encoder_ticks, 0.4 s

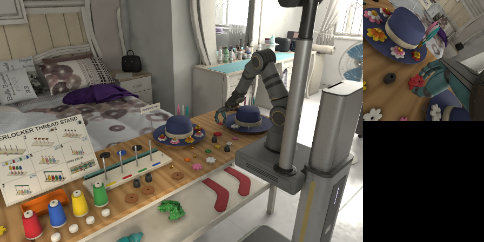R joints -3 25 -19 122 -80 -17 71, 495 -64 111, 1 0 -100, 100 5 1, 31, tips 13 16 104, 20 59 105, 5 59 105. Torso joints 549. Base. Camera -521 1059 784, 71 -58 -40, -64 -77 -2
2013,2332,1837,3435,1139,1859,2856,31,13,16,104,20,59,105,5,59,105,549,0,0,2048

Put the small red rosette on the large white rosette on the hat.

2187,2458,1766,3224,863,1596,2918,16,13,31,101,20,52,104,5,53,103,549,0,0,2048
